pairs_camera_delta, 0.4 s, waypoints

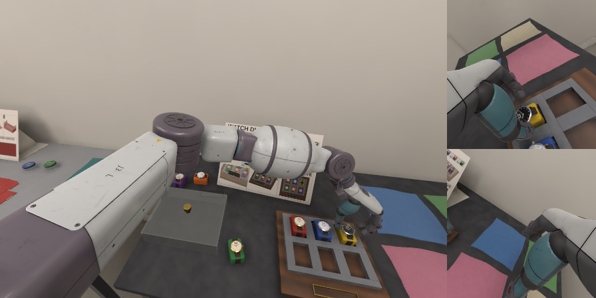R 700 119 365, 0 82 57, 17 -56 81, 119, tips 21 -13 152, 30 130 154, 6 130 155. L 424 255 594, -2 88 47, -98 -11 17, 54, tips 21 -21 153, 30 -95 154, 6 -96 154. Base. Head 10 35. Camera 1485, 0 -82 -57

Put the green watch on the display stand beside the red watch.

R: position x=+0 y=+0 z=+0 | L: position x=-143 y=-13 z=-28 rotation rx=+3.6 ry=-7.9 rz=-5.7 thumb thumb_x=+0 thumb_y=+0 thumb_z=+0 index index_x=+0 index_y=+0 index_z=+0 middle middle_x=+0 middle_y=+0 middle_z=+0 | base forward=+0 left=+0 turn_left=+0.0
